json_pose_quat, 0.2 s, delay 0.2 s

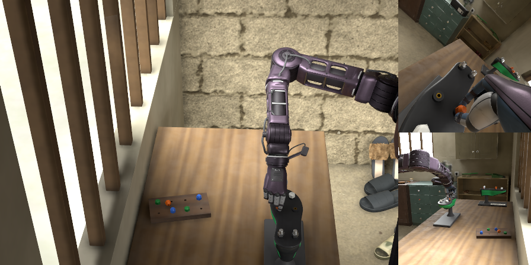R 478 -148 167, -1 0 -100, 66 75 0, 3, tips 11 28 104, 13 50 106, 6 37 57, -8 34 51, -17 33 46. Base. Camera 1427 903 1451, -44 -68 -59, -83 56 -3
{"arm": {"position": [0.478, -0.148, 0.167], "rotation": [0.004, -0.350, -0.937, 0.000], "gripper": 0.003, "thumb": [0.011, 0.028, 0.104], "index": [0.013, 0.050, 0.106], "middle": [0.006, 0.037, 0.057], "ring": [-0.008, 0.034, 0.051], "little": [-0.017, 0.033, 0.046]}, "base": [0.000, 0.000, 0.000]}

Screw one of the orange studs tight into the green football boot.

{"arm": {"position": [0.478, -0.149, 0.167], "rotation": [0.002, -0.655, -0.755, -0.003], "gripper": 0.000, "thumb": [0.017, 0.055, 0.091], "index": [0.019, 0.021, 0.090], "middle": [0.006, 0.037, 0.054], "ring": [-0.009, 0.034, 0.049], "little": [-0.017, 0.033, 0.044]}}
